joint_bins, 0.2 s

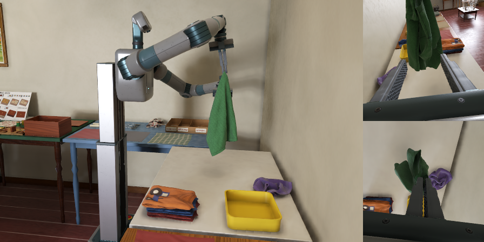R joints 114 28 -84 105 -75 99 -11, 564 -91 1372, 18 0 -98, 98 0 18, 4. L joints 42 49 -43 106 123 -57 -61, 565 105 1174, 1 -96 -28, -100 0 0, 70. Torso joints 873. Base. Camera 529 -1790 1472, -11 97 -22, 99 12 2

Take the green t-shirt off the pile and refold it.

128 128 128 128 128 128 128 2 127 125 127 131 127 133 131 127 128 128 128 128
